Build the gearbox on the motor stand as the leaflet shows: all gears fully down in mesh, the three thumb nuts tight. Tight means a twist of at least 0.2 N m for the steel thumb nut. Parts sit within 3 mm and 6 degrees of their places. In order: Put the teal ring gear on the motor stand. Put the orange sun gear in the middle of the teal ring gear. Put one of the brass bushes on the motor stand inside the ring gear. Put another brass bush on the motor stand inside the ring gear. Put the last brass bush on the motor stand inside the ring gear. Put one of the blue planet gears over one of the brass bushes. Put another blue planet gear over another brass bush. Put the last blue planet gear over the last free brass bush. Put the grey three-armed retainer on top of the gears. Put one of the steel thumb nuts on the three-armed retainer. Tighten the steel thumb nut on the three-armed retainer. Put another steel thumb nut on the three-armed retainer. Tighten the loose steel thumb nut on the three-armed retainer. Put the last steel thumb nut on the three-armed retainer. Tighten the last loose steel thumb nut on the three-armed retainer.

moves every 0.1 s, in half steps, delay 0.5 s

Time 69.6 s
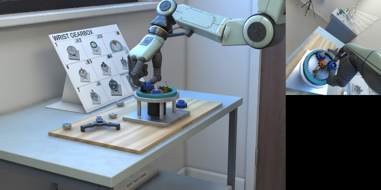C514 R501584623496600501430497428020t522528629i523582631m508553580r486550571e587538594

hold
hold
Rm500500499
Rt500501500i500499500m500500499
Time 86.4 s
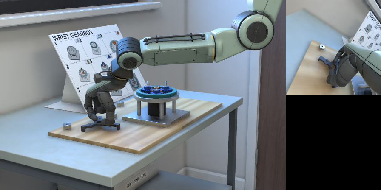C514 R465605595499600502438498579017t523530629i523581631m508552582r487549573e573535577

R539416520500460500500t499503499i500494498m500500499r500501498
R562436533499458498500i501494497m500500497
R580460542499458498500t499504498i501493497r500501497
R587480548500460500500t500505498m500500497
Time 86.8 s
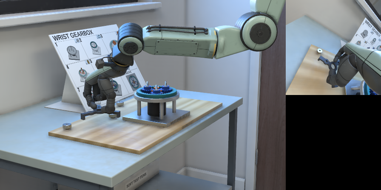C514 R466591595498600502431497572018t523530629i523581631m508553580r487550571e577536578

R588490548500462500500
R585490545500464500500m500501499r500501499
R581492544499464498500
R578496541499466498500
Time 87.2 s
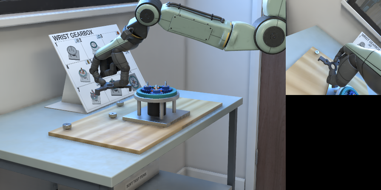C514 R478576602498600502412497548018t522530629i523581631m508553578r487551569e591539580

R567508536499472498500
R555518530499478498500
R534524518499486498500
R513522508
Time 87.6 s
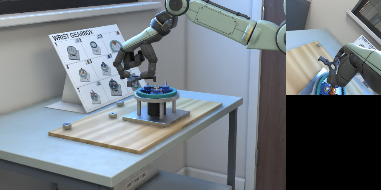C514 R497574612497600501402497521018t522530629i523581631m508554576r487552568e606540578

R503514501
Rt500503498i501495498
R500500500502500499500t500502499i501496499m500499501r500499501
Rm500499503r500499502
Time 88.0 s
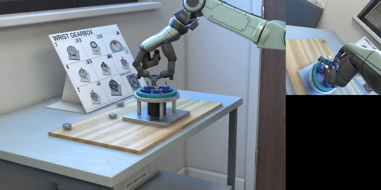C514 R509577618497600500400497504018t522530629i523581631m508554576r487552567e610540575

Rr500499503
Rt500502498m500500503r500499503
hold
hold
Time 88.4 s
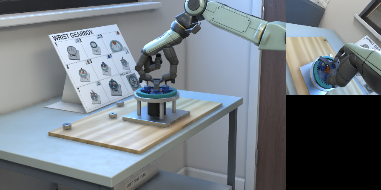C514 R509578618497600501400497503018t522530629i523581631m508554576r487552568e611540575

R500500500497500499500
R500502500497498497500
R498504501497498497500
R498506501
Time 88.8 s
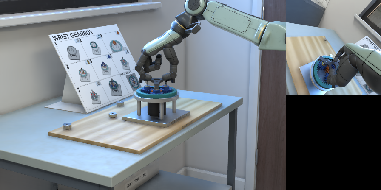C514 R509578618497600501400497503018t523530629i523581631m508553580r487550571e611540575

R500508500
R500510500
R500510500
R500510500
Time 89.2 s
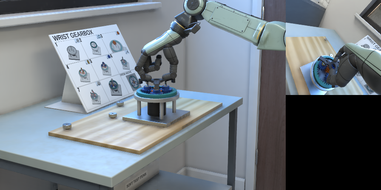C514 R509579618499600499400499502018t523530629i523581631m508553580r487550571e609540576

R500508500
R500506500
hold
hold
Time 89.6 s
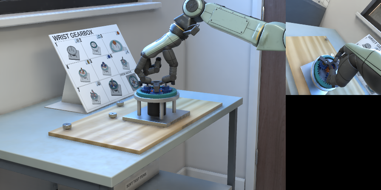C514 R509581618499600499400499502018t523530629i523581631m508553580r487550571e609540576

Rt499501499i500497498
Rt500501500i500499500
R500498500t500499500i500501500
hold
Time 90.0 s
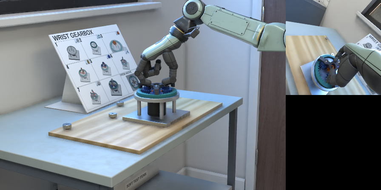C514 R509582618499600499400499502018t523530629i523581631m508553580r487550571e610540576

Rt500498500i500501500
Rt500496500i499504500m500499504r500499503
Rt500494500i499507499m500499506r500499506
Rt499496500m500500507r500499506
Rt500499500i500503499m500500505r500499505
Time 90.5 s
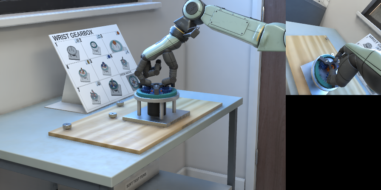C514 R509582618499600499400499502018t523530629i523581631m508553580r487550571e610540576

R500498500m500500503
R500488500m500500502
R500476500r500500501
R500464500
